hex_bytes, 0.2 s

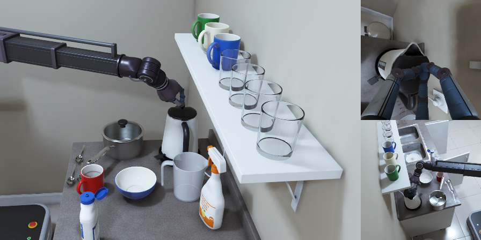R 36 637 1281, 48 72 50, 88 -34 -34, 0, tips 0 -1 143, 8 3 147, -1 8 146. Camera 1801, 3 49 87, 100 -6 0

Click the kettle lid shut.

7DF7F864974E950814F6880061A8CAA4395D9805B896297E
